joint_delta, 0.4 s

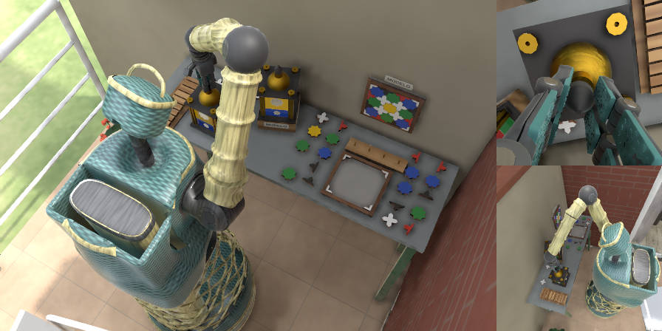R joints 156 3 46 120 -26 -49 92, 501 102 246, 0 -1 -100, 51 86 -1, 24. Torso joints 617. Base. Camera -401 -694 1678, 40 29 -87, 49 -87 -6

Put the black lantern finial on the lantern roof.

R500494498502498507502491 B500500500
